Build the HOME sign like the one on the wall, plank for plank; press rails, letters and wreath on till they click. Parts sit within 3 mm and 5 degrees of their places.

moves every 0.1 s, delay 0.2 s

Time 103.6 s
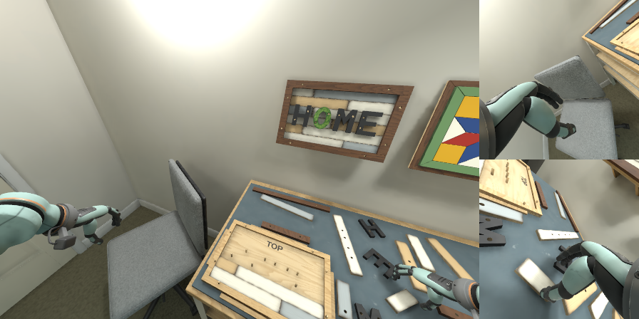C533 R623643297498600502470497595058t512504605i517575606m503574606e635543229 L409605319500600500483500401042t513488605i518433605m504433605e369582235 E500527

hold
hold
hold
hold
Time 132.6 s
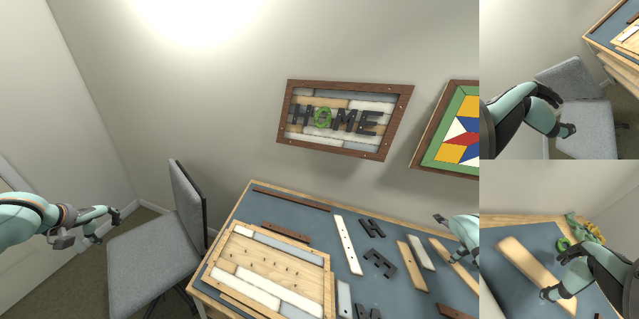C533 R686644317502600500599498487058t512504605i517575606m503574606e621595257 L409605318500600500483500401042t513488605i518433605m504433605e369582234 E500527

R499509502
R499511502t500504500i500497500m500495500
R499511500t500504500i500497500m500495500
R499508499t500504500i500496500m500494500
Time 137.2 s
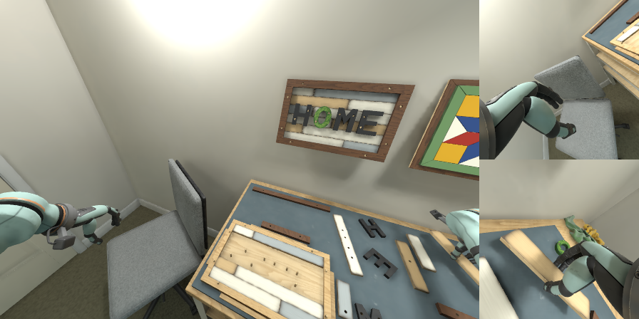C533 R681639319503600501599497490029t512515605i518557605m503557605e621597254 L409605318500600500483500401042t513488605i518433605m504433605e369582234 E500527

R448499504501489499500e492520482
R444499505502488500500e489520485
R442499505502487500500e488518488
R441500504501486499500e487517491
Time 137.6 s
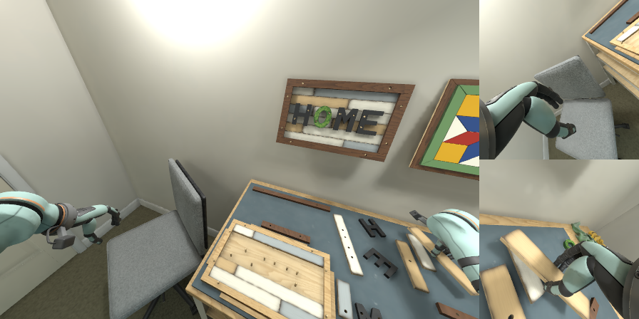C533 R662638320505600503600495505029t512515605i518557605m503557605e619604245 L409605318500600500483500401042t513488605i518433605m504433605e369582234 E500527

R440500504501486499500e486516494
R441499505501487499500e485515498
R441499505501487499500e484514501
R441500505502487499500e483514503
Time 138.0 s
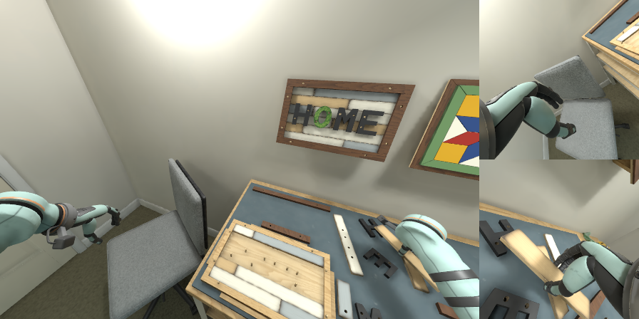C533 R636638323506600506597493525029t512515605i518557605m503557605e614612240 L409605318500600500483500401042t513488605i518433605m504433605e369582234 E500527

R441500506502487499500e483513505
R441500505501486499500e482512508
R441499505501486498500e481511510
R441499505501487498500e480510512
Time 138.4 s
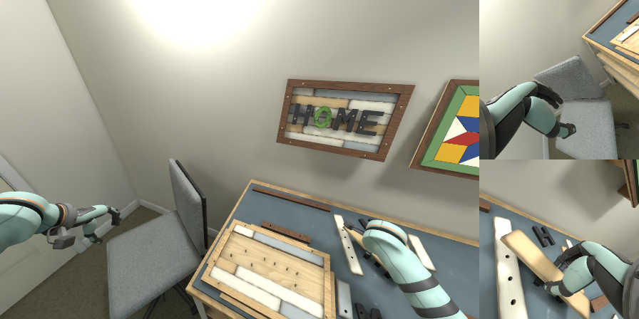C533 R610638325507599510590489543029t512515605i518557605m503557605e606618241 L409605318500600500483500401042t513488605i518433605m504433605e369582234 E500527

R442499505501487498500e479509513
R442500505501487498500e479508514
R442499505501487498500e478506516
R442499504501487498500e477505517
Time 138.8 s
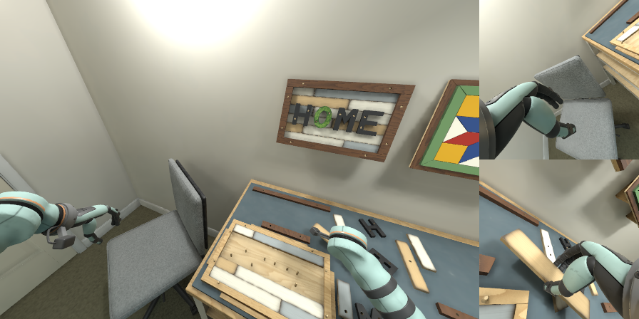C533 R584638328509599513578485560029t512515605i518557605m503557605e597623246 L409605318500600500483500401042t513488605i518433605m504433605e369582234 E500527

R443499504501487498500e477504518
R443499505501487498500e476502519
R443499505501487498500e475500520
R443499504501487498500e474498520
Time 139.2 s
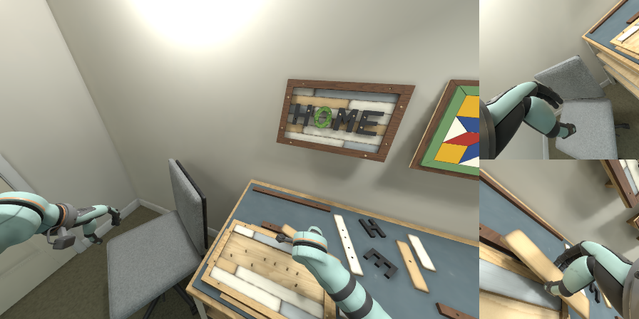C533 R558638330510598517564481574029t512515605i518557605m503557605e587626254 L409605318500600500483500401042t513488605i518433605m504433605e370582234 E500527

R444500504501487497500e474497521
R448503504501489498500e474495519
R454507504500492499500e476495516
R466509503500495499500
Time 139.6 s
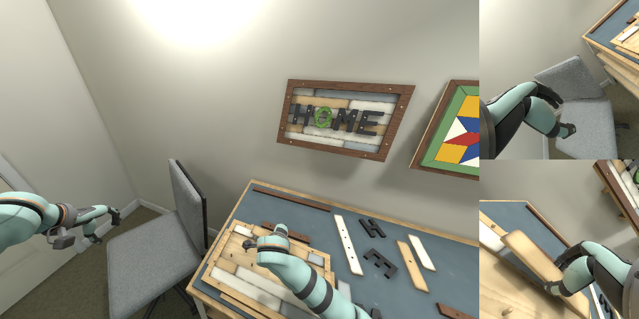C533 R532639333512597520547477585029t512515605i518557605m503557605e574625263 L409605318500600500483500401042t513488605i518433605m504433605e370582234 E500527

R479509501500497500500
R491505500
hold
hold
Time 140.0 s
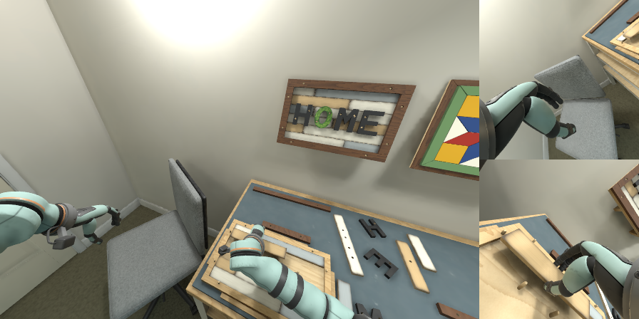C533 R516643334512597522539475589029t512515605i518557605m503557605e566623268 L409605318500600500483500401042t513488605i518433605m504433605e370582234 E500527

hold
hold
hold
hold
R502499500
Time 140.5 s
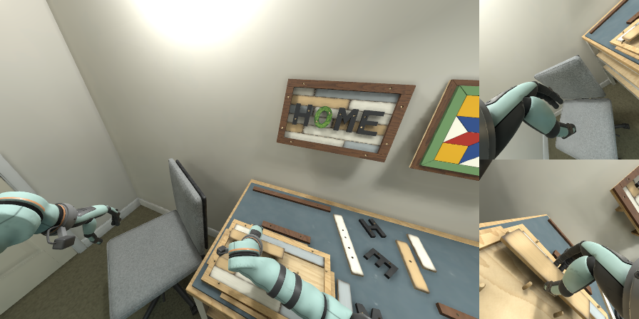C533 R515643334511597521539476589029t512515605i518557605m503557605e565623268 L409605318500600500483500401042t513488605i518433605m504433605e370582234 E500527

hold
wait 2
R501500498500500501500
R502502497
R502504498501500501500
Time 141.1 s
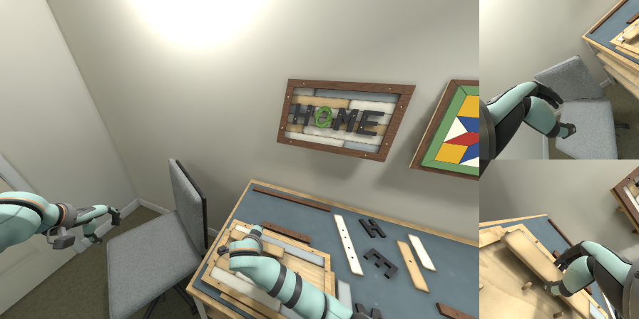C533 R515644335511597521539476589029t512515605i518557605m503557605e565623268 L409605318500600500483500401042t513488605i518433605m504433605e370582234 E500527

R502506499
R501507499
R500505500
R499503501
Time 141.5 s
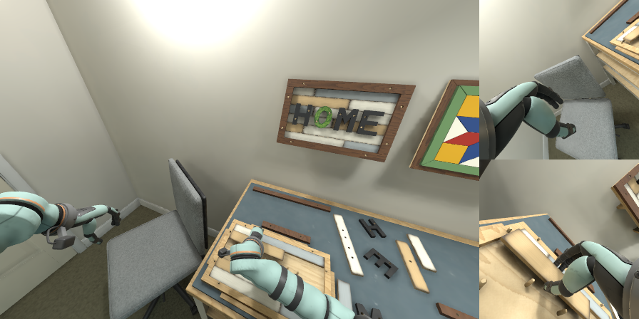C533 R516646334510597522539476589029t512515605i518557605m503557605e567624267 L409605318500600500483500401042t513488605i518433605m504433605e370582234 E500527

R497501501
hold
hold
hold
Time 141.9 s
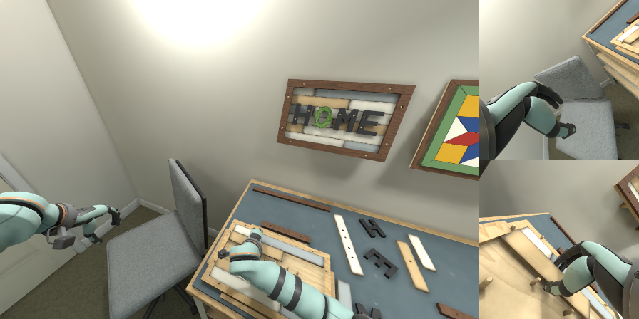C533 R515648335510597522539476589029t512515605i518557605m503557605e566623268 L409605318500600500483500401042t513488605i518433605m504433605e370582234 E500527

Rt501507499i500496499m500497499
Rt499500500i500499500m500499500
Rt500499500i500501500m500501500
Rt500499500i500502500m500502500
Rt500498500i500502500m500502500
Rt500497500i500503500m500503500
Rt501494500i500507500m500507500
Rt501494500
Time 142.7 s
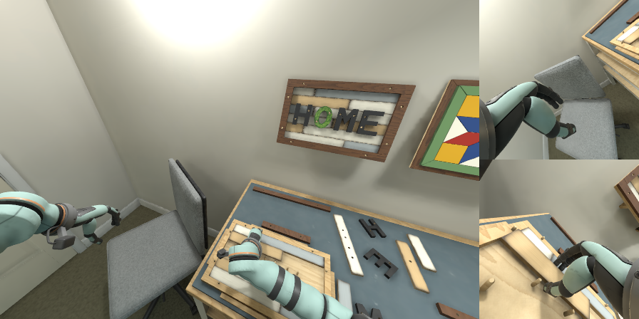C533 R515648335510597522539476589034t512514605i518560606m503560605e566623268 L409605318500600500483500401042t513488605i518433605m504433605e370582234 E500527

Rt501494500
Rt501495500m501502500
R501499499
R501498499
hold
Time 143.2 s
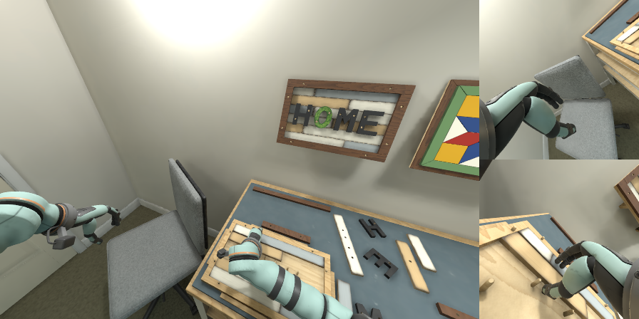C533 R515648335510597522539476589045t513510604i518566606m503567605e566623268 L409605318500600500483500401042t513488605i518433605m504433605e370582234 E500527

R501497499
R501497501
R502498503t500503500
R503498505t500505500
R504498505
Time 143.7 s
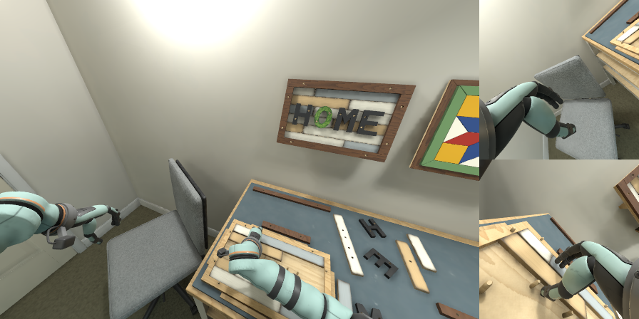C533 R515647335510597522539476589047t513507604i518566606m504567606e566623268 L409605318500600500483500401042t513488605i518433605m504433605e370582234 E500527

R503499503
R502499501
R501498499t500503500
R500498497e500499501
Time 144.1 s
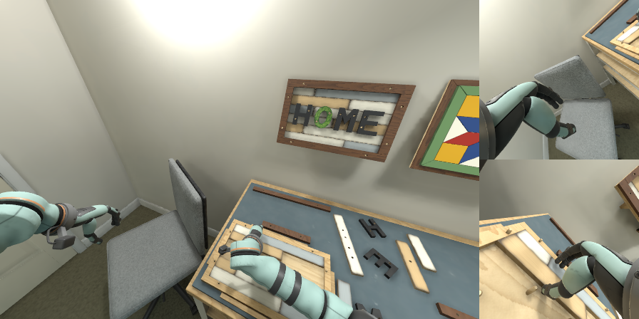C533 R516647337510597522539476589045t513509605i518566606m504567606e567623269 L409605318500600500483500401042t513488605i518433605m504433605e370582234 E500527

R500494496t500504500e499499501
R500485497499500500500e496500501
R501481498495500503500t500501500e492500501
R501482500488500506500e488500501
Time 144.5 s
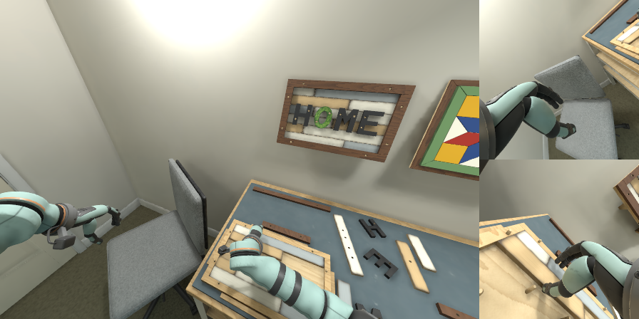C533 R515646336510597522539476589042t513512605i518566606m504567606e566622269 L409605318500600500483500401042t513488605i518433605m504433605e370582234 E500527

R501485501486500507500t500499500e485499502
R501490500488500506500e487499502
R502494500492500504500
hold
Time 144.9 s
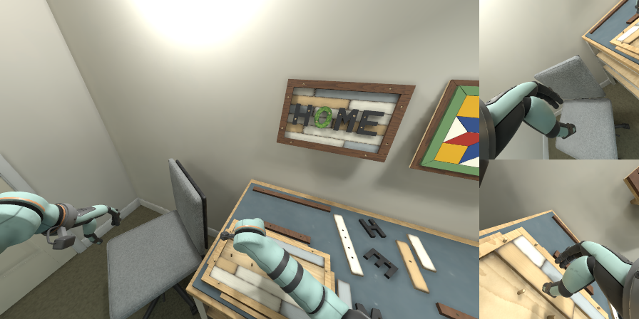C533 R515639336502600505540495591042t513513605i518566606m504567606e562623270 L409605318500600500483500401042t513488605i518433605m504433605e370582234 E500527

R501498499
hold
hold
B499497502
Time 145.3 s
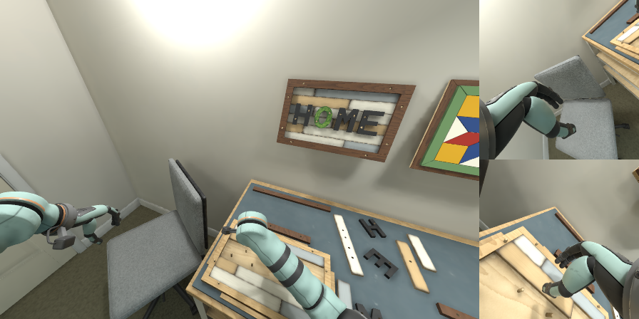C533 R515638336499600500540500592042t513512605i518566606m504567606e560622270 L409605318500600500483500401042t513488605i518433605m504433605e370582234 E500527

B494489506
B488478513
B483467519
B478458524
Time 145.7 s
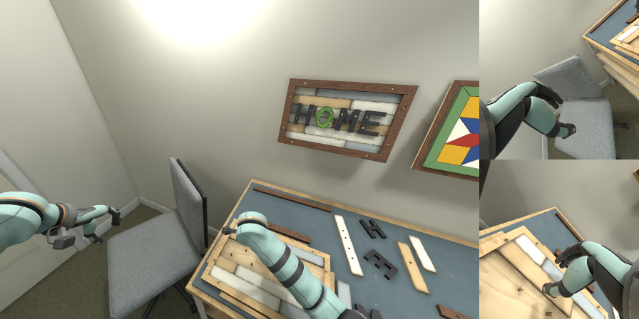C533 R516638335500600500540500592042t513512605i518566606m504567606e561622269 L410606318501600500483500401042t513488605i518433605m504433605e371582234 E500527

B475451528
B473447530
B472446531
B474447530
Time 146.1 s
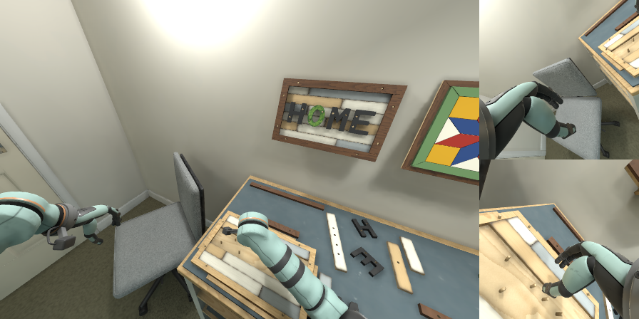C533 R516638336499600500540500592042t513512605i518566606m504567606e558623271 L410605318500600500483500401042t513488605i518433605m504433605e367582238 E500527

B476451528
B479458524
B483467519
B488478513
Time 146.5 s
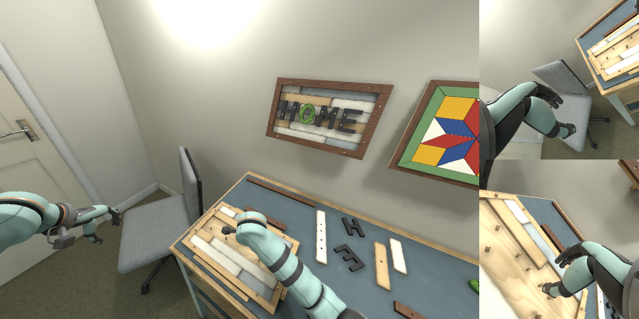C533 R515638336499600500540500592042t513512605i518566606m504567606e557622271 L409605319500600500483500401042t513488605i518433605m504433605e367582237 E500527

B494490506
hold
hold
hold
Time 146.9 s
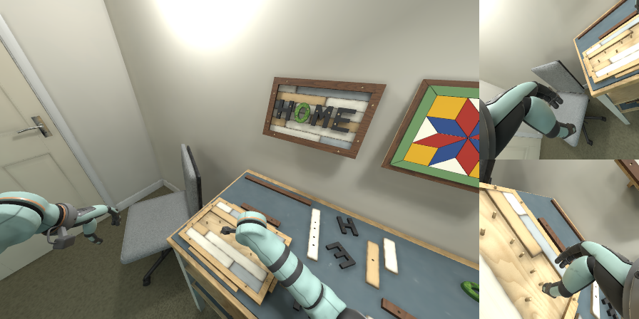C533 R514638337499600501540500592042t513512605i518566606m504567606e558622271 L408604319499600500483500401042t513488605i518433605m504433605e368582235 E500527

hold
hold
hold
hold
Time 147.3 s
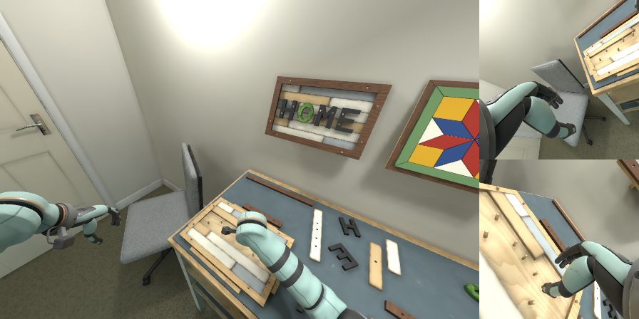C533 R516638336500600500540500592042t513512605i518566606m504567606e560622269 L409605318500600500483500401042t513488605i518433605m504433605e370582234 E500527

hold
hold
R513498498500496500500
R528498497500491500500
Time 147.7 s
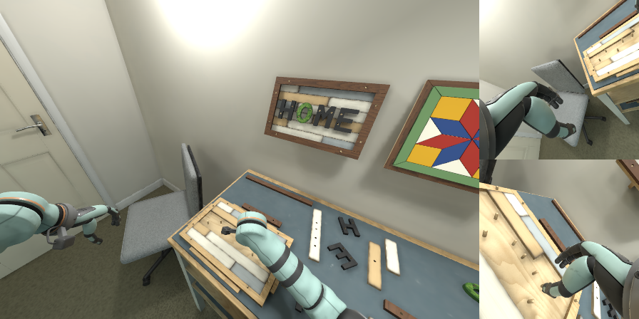C533 R515638336500600500540500592042t513512605i518566606m504567606e560622270 L409605318500600500483500401042t513488605i518433605m504433605e370582234 E500527

R543499496500487501500e553497495
R553499496500483501500e568491491
R557499495500481500500e571484485
R558499495500480500500e569478480
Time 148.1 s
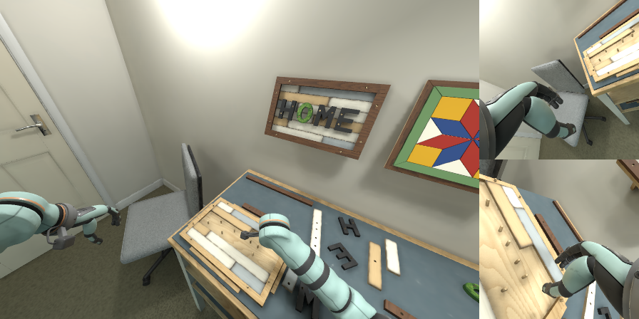C533 R529638335499600500525500597042t513512605i518566606m504567606e574622268 L409605318500600500483500401042t513488605i518433605m504433605e370582234 E500527

R558499495500480500500e564473475
R558498495500481500500
R558498495500481501500
R558499495500480501500
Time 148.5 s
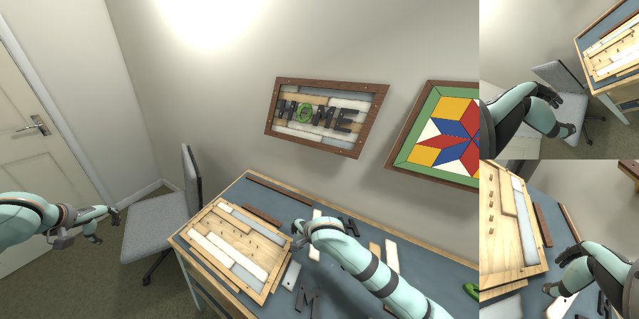C533 R555638333499600500495499600042t513512605i518566606m504567606e604613259 L409605318500600500483500401042t513488605i518433605m504433605e369582234 E500527

R558499495500480500500
R558499495501481500500
R558498496501481500500e519474481
R558498496501480500500e512482488
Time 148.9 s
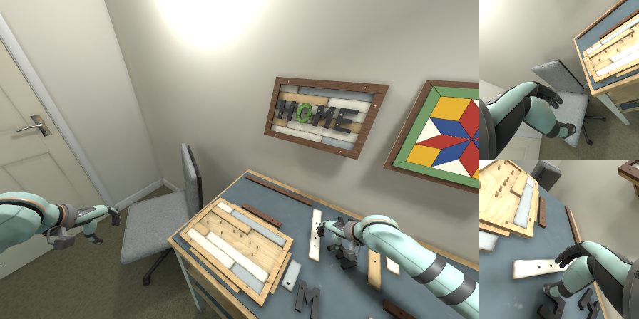C533 R580638331499600500465499594042t513512605i518566606m504567606e623598247 L409605319500600500483500401042t513488605i518433605m504433605e369582234 E500527

R557499495501480500500e507488494
R557499495500480500500e501497501
R557499495500480499500e498500509
R555500495501480499500
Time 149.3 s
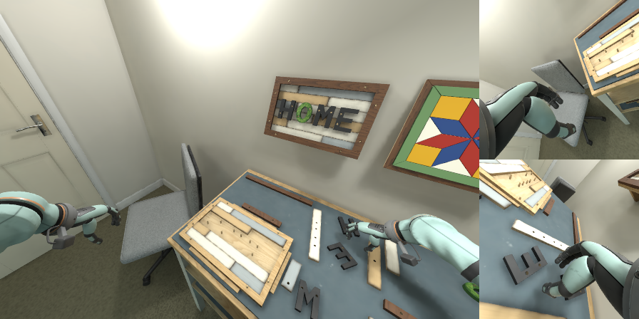C533 R607638330498600501439498579042t513512605i518566606m504567606e630588240 L409605318500600500483500401042t513488605i518433605m504433605e369582234 E500527

R551505496501484499500
R543510496500488499500
R531513496499493499500
R518512498499497499500
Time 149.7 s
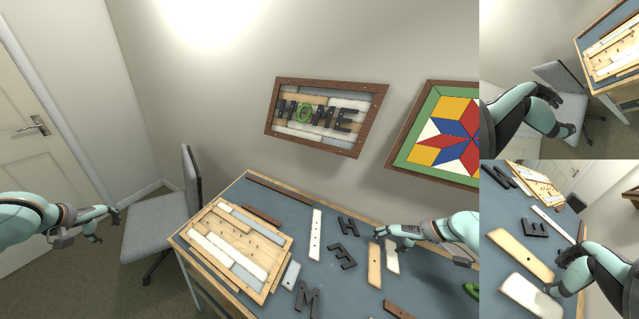C533 R631640328498600502421497561042t513512605i518566606m504567606e628588246 L409605318500600500483500401042t513488605i518433605m504433605e369582234 E500527

R508507499
R501502499
hold
hold
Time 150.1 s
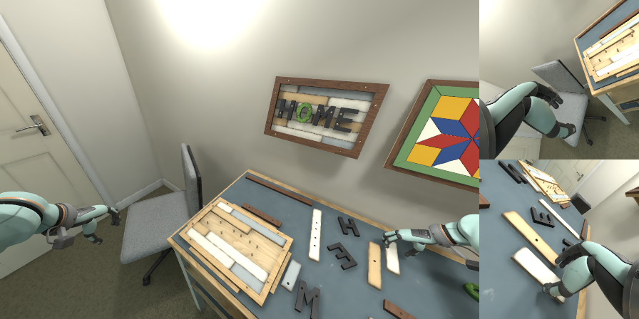C533 R638644327498600501418497557042t513512605i518566606m504567606e625589254 L409605318500600500483500401042t513488605i518433605m504433605e369582234 E500527

hold
hold
R499498499
R498498499
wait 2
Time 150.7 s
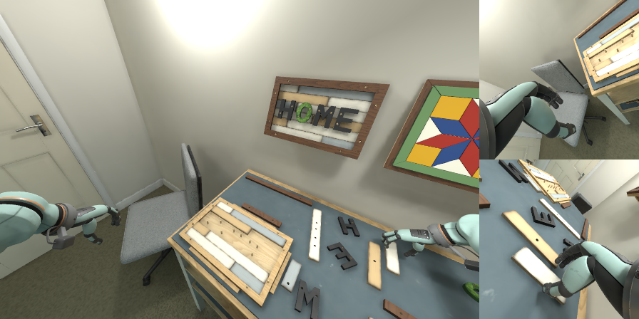C533 R638645327498600501418498557042t513512605i518566606m504567606e625589254 L409605318500600500483500401042t513488605i518433605m504433605e369582234 E500527

hold
R499501499500499500500
R499504499
R499505499
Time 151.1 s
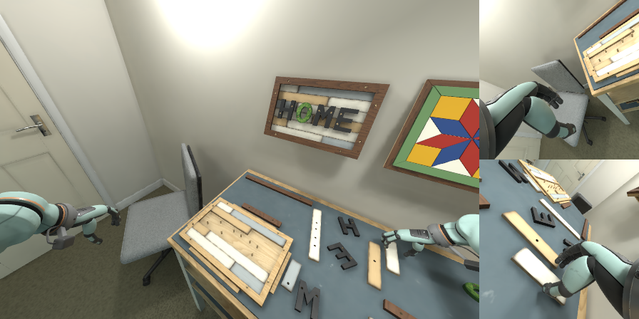C533 R638645327498600501418498557042t513512605i518566606m504567606e625589253 L409605318500600500483500401042t513488605i518433605m504433605e369582234 E500527

R500505498
R500506498
R500507499
R499506499
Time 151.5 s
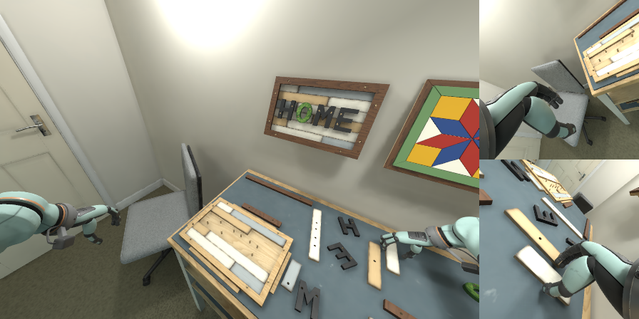C533 R638648327498600501418498557042t513512605i518566606m504567606e624591254 L409605318500600500483500401042t513488605i518433605m504433605e369582234 E500527

R499504499500499500500
R500501499
hold
hold
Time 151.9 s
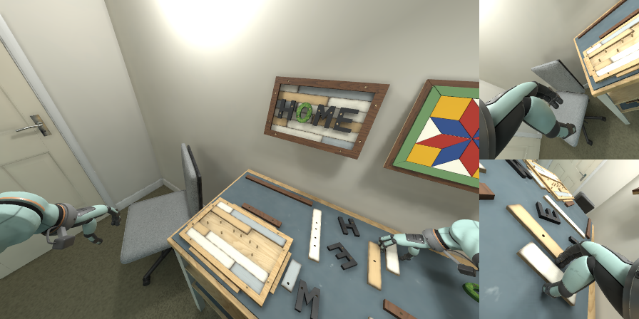C533 R638651327498600501417498556042t513512605i518566606m504567605e623592256 L409605318500600500483500401042t513488605i518433605m504433605e369582234 E500527

R500499499t500503500i500497500m500497500
R500500499t500505500i500495500m500495500
Ri500494500m500495500
Rt500505500i500494500m500495500
Rt500504500i500494500m500495500
